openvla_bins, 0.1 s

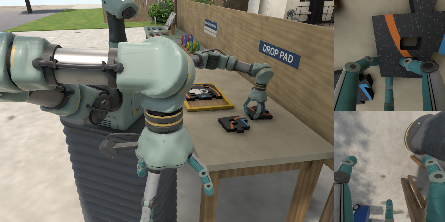R -2 154 449, 2 89 45, 37 -42 83, 142, tips 0 -82 147, 71 41 147, -71 41 147. L 476 20 1339, -7 91 42, 89 -13 44, 43, tips 0 30 146, 25 -16 146, -25 -15 146. Base. Camera 1498, -2 -89 -45

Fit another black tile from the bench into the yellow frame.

128 128 128 128 128 128 255 128 128 128 128 128 128 128 128 128 128 124 126 128 128 128 51 128 128 128 128 128 128 128 128 128 128 128 128
